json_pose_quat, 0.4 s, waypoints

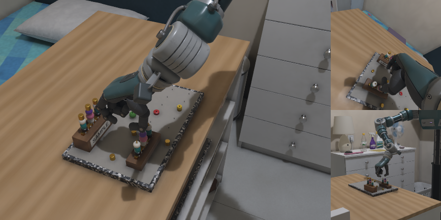R 562 25 97, 2 8 -100, 100 5 2, 16, tips 17 25 107, 17 68 108, 7 44 74, -10 40 66, -21 39 59. Base. Camera 276 401 571, 33 -66 -68, -90 -45 -1
{"arm": {"position": [0.562, 0.025, 0.097], "rotation": [0.020, -0.687, -0.725, -0.035], "gripper": 0.016, "thumb": [0.017, 0.025, 0.107], "index": [0.017, 0.068, 0.108], "middle": [0.007, 0.044, 0.074], "ring": [-0.010, 0.040, 0.066], "little": [-0.021, 0.039, 0.059]}, "base": [0.000, 0.000, 0.000]}

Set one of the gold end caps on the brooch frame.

{"arm": {"position": [0.577, 0.049, 0.067], "rotation": [0.027, -0.810, -0.584, -0.055], "thumb": [0.017, 0.025, 0.106], "index": [0.018, 0.068, 0.108], "ring": [-0.010, 0.041, 0.066], "little": [-0.022, 0.039, 0.058]}}
